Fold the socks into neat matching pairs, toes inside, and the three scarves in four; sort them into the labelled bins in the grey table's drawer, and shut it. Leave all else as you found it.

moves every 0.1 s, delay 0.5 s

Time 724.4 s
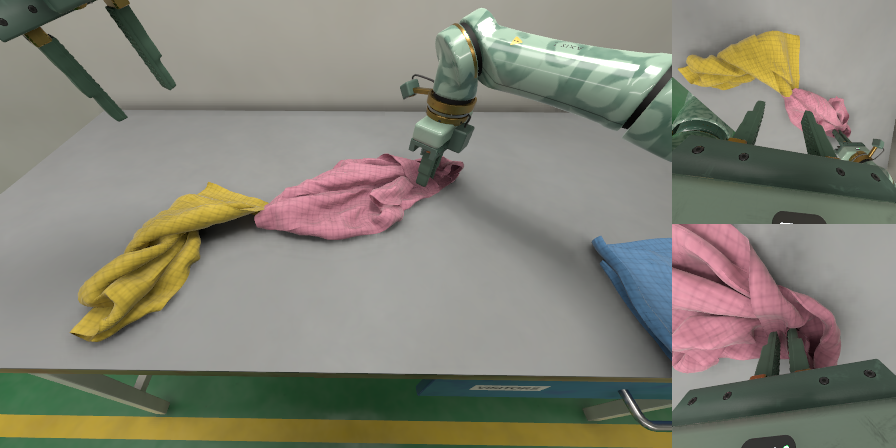C547 R539584351500600500567500575002e583529293 L445532321517598514563478574049e385512274 E500548

R500494500500502501500 L514506501499500501500
R500491500500502501500 L515506500499499502500
R501490500500503500500 L517507500499499502500
R501491501500503500500 L519508501499499501500
R501491501500503500500 L520509501499499501500
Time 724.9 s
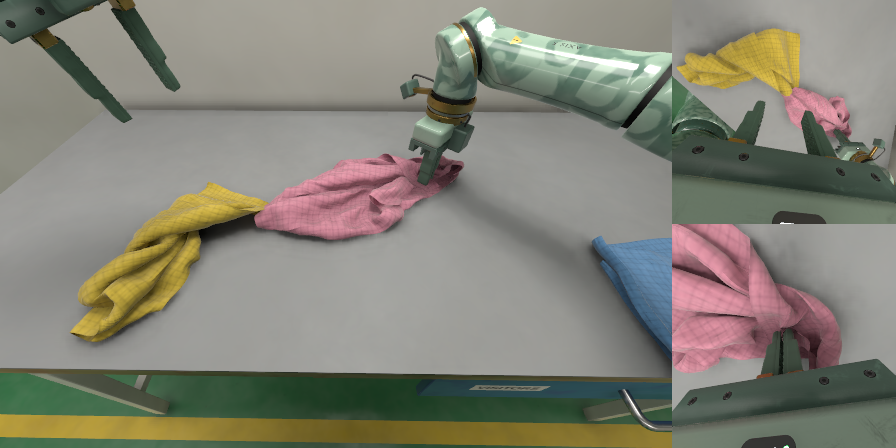C547 R539584351501600499568500574002e583529293 L447533321517598513563479575049e387512275 E500548

R501491501500503500500 L521509501498500502497
R502491501500503500500 L522509501498499502500
R502491501501504500500 L522510501499499501500
R502492502501506500500 L523510502499499501500
R503493502501508500500 L525510502498499501500
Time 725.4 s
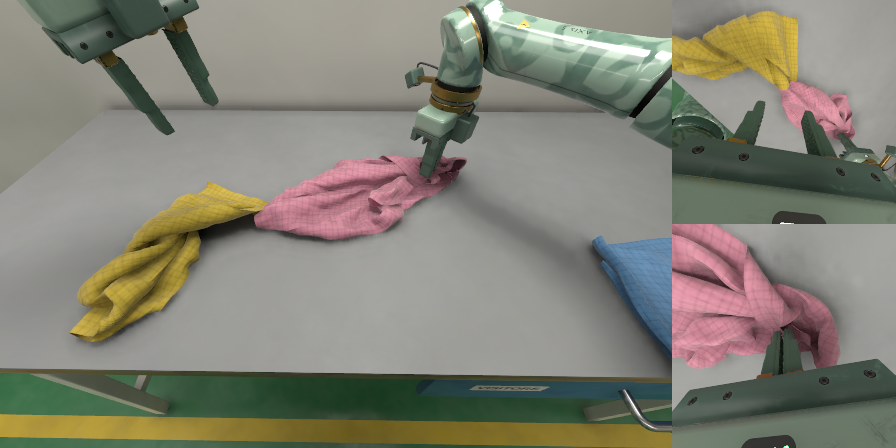C547 R539579352500600499571501570002e583526293 L457538322514598511563483576049e393512280 E500548

R504494503501510500500 L527511502498499501500
R505493504501512501500 L528511502498499501500
R505493505502513501500 L529511503498498501500
R506494505502512500500 L529512503
R506494505502512500500 L529512503499499501500
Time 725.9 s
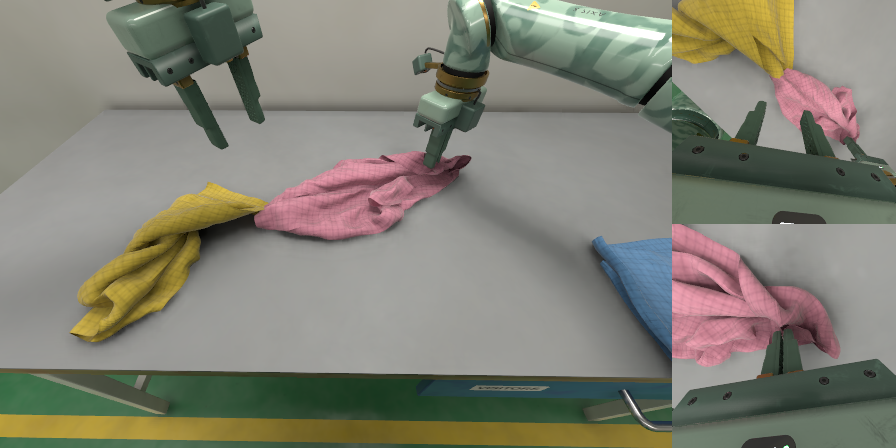C547 R541575353500600501578500562002e582524292 L470544324510599507562488578046e404512287 E500548

R506494505502513500500 L528511503498498501500
R508495505502513501500 L528511504498498501500
R507496505502512501500 L527511504498499501500
R507496505502512500500 L525511503498499500500
R507496505501512500500 L522510502499499500500
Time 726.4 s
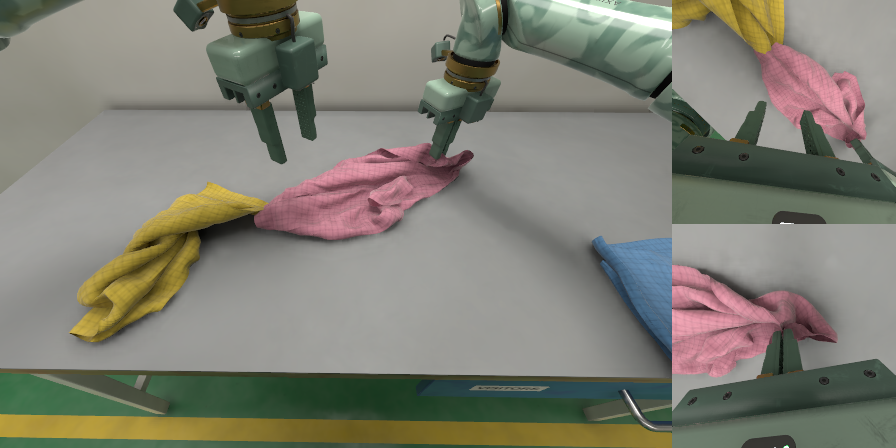C547 R544572356499600504591499543002e583523292 L486550326508600504560492580046e419513292 E500548

R505496504501513502500 L519508502500499501500
R505496503501513503500 L518508503500499501500
R505496503501512504500 L517508503500499501500
R505496503500512505500 L516507503500499501500
R504497503500511504500 L514506503500499501500
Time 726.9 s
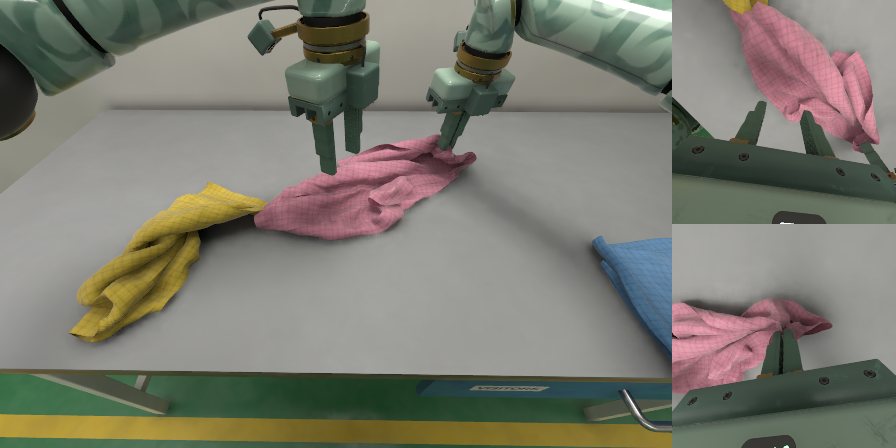C547 R547570359500600508598499520002e584523292 L500557328506600500558497581046e434516295 E500548

R504497503500511504500 L513507502501499501500
R504497502501511504500 L512506502501499501500
R504497502501510504500 L511505502
R503498502500510504500 L510505501500500501500
R503498501500509504500 L508504502500499501500
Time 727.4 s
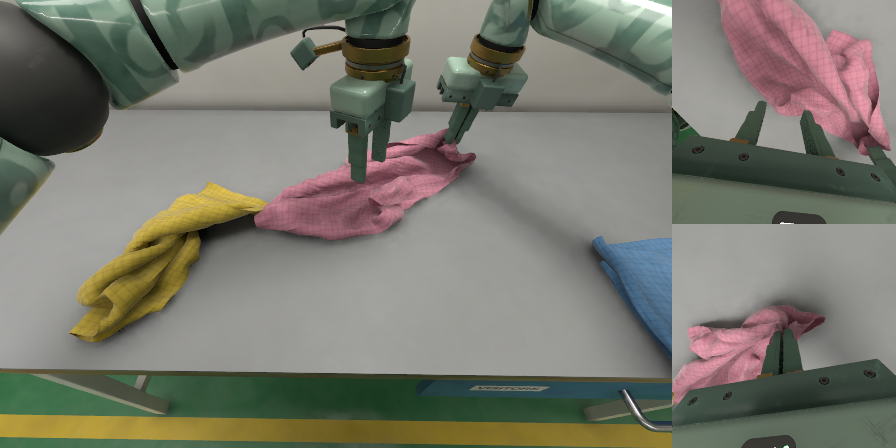C547 R550568361494599510600506496002e586524291 L509561330503600499556499583046e445518295 E500548

R503498501500508503500 L507503502
R503497501500508503500 L506503501
R502498501500507502500 L505503501500500501500
R502499501500506502500 L504502500
L502501500
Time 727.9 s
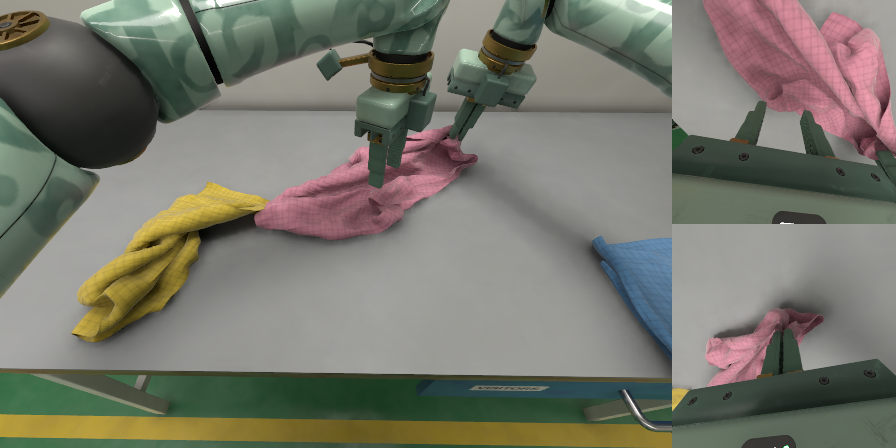C547 R552567362489599512596514477002e588525290 L515564331501600499555500583046e454520294 E500548

hold
L500499499
hold
hold
hold
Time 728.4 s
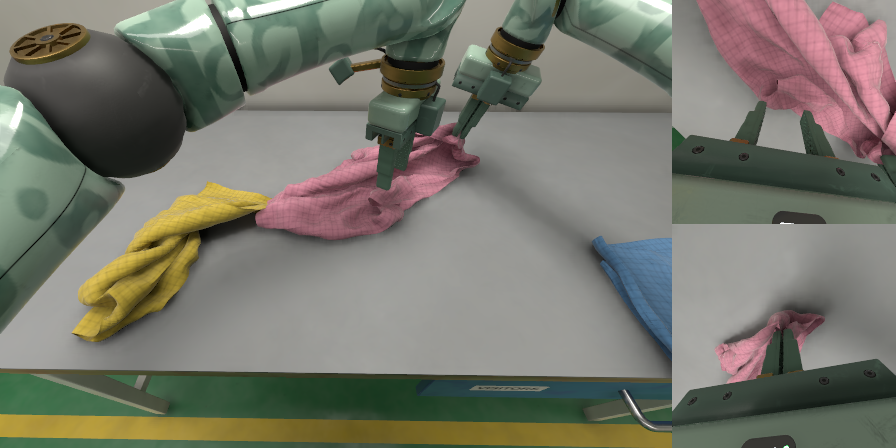C547 R553567363486598514592518466002e589526290 L517566332500600499555501584046e457521293 E500548

hold
L501500501501497500500
L502501504501493500500
L502502505500491500500
L502503506500490500500
L502506506500489500500
L503508505500489500500
L502509504501488500500
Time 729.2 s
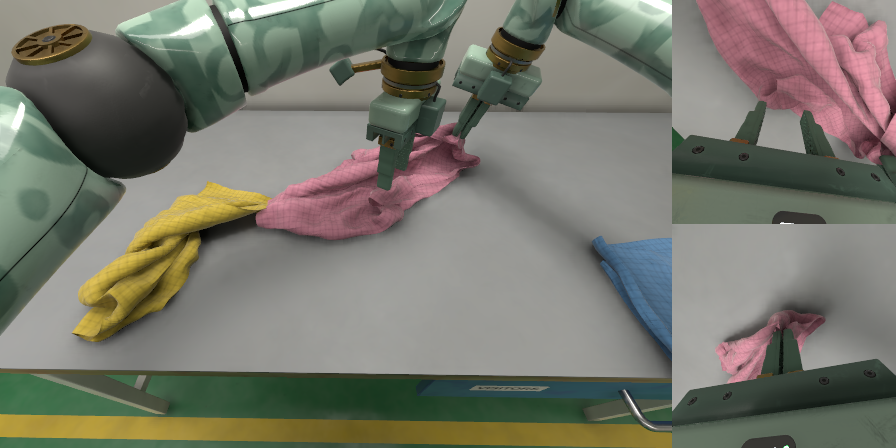C547 R553567363486598514592518466002e589526290 L518566333500600500552500585046e459521293 E500548

L501510503501488500496
L501512502500489500500
L501513501500491500500
L500514500500495500500
L499514500
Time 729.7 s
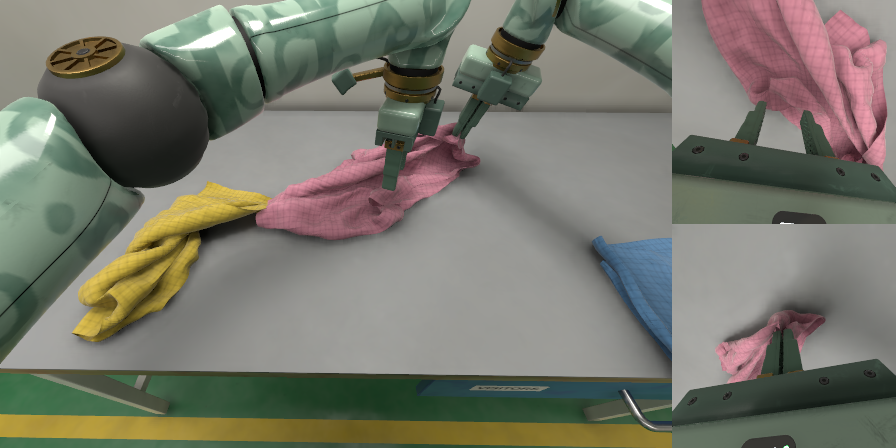C547 R553567363486598514592518466002e589526290 L519570336500600500534500594046e462523292 E500548

L500514499
L500512499
L500507499
hold
L500499499
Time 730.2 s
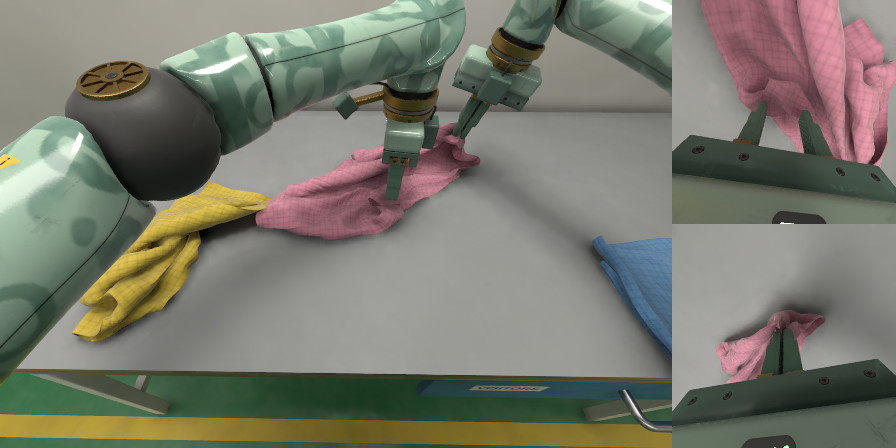C547 R553567363486598514592518466002e589526290 L519577337500600500518500598042e463527293 E500548

hold
hold
hold
hold
L500500499
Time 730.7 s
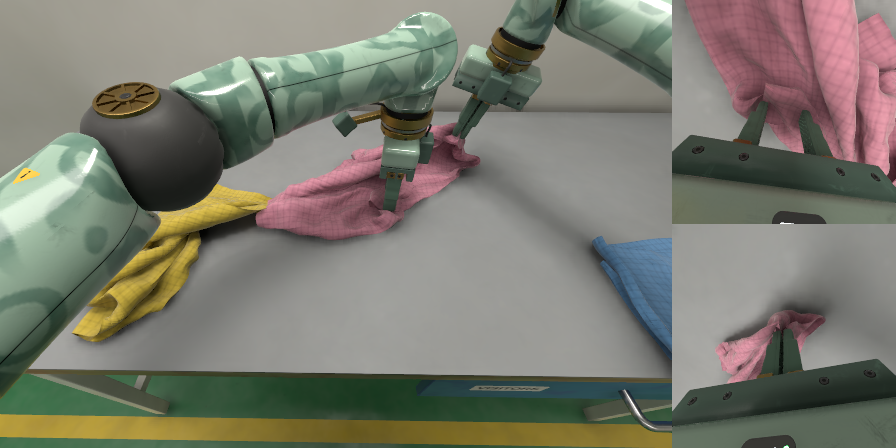C547 R553567363486598514592518466002e589526290 L520582337500600500519500598042e462529293 E500548

L500501499
hold
L500501500
hold
L500500499
L500500499
L499501499
hold
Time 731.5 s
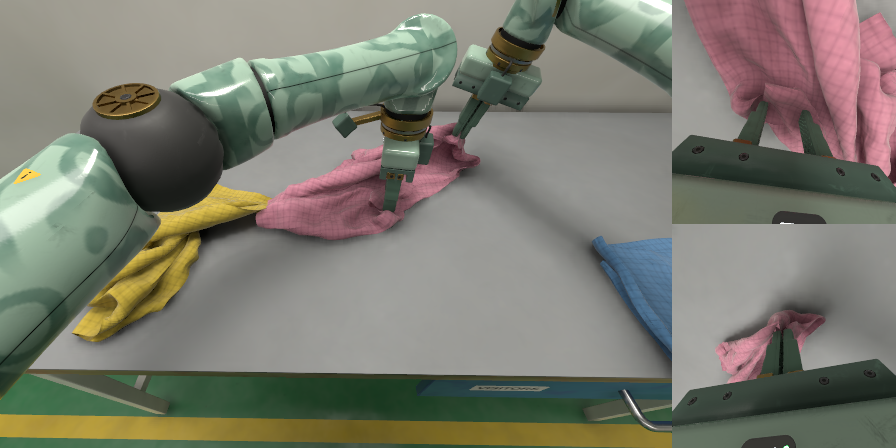C547 R553567363486598514592518466002e589526290 L520582337500600500519500598042e462530293 E500548

L500500500
L500500500
L500501499
hold
L500500499500500500494
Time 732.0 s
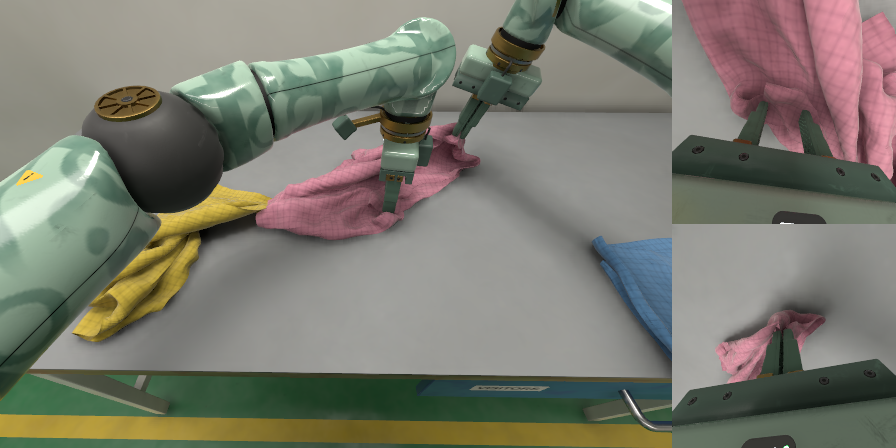C547 R553567363486598514592518466002e589526290 L519583337500600500519500598042e462530293 E500548

L500501500
hold
hold
L500501499501500500497
hold
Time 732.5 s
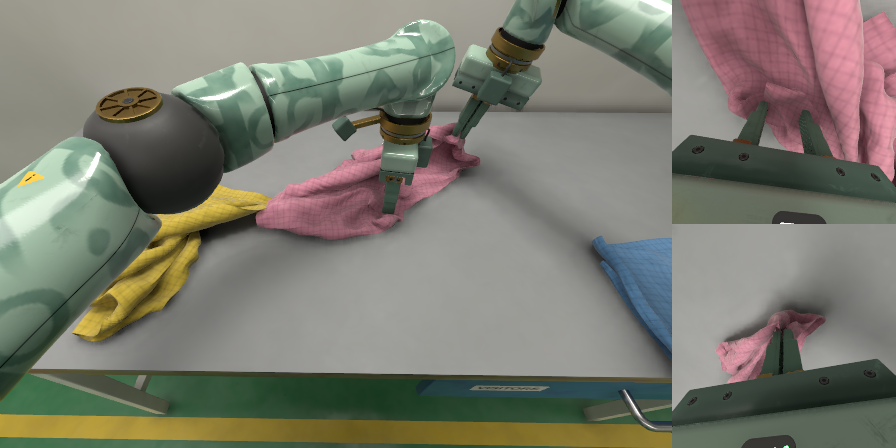C547 R553567363486598514592518466002e589526290 L519584337500600500519500598041e462530293 E500548

L500501500
R500499500500501500500 L500502500
L500502500500500500495
L500501500
hold
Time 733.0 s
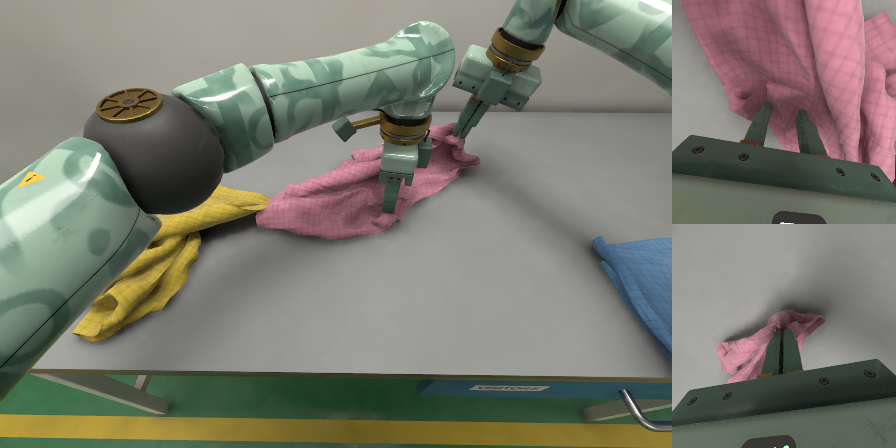C547 R553567363486598514592518466002e589526290 L519584337500600500519500598034e462531293 E500548

L500502500
L500502500500500500496
L500501500
hold
hold
L500502500501500500495
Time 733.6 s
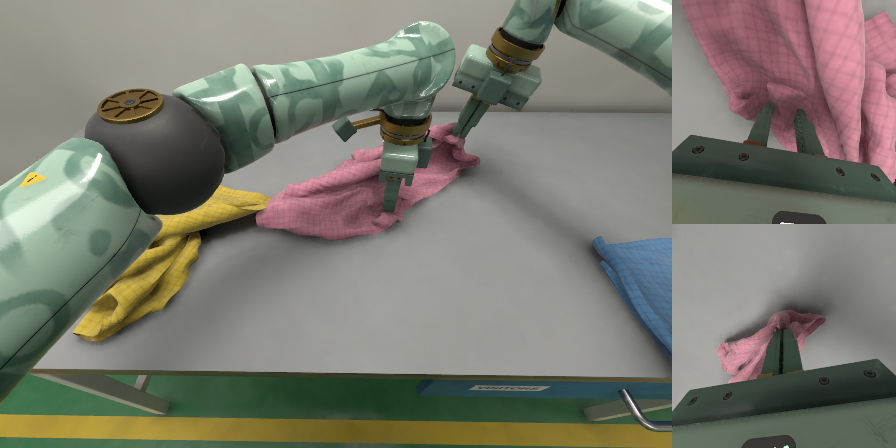C547 R553567364486598514592518465002e589526290 L519584337500600500519500598029e462531293 E500548

hold
hold
L500501500
L500501500500500500496
L500502500
hold
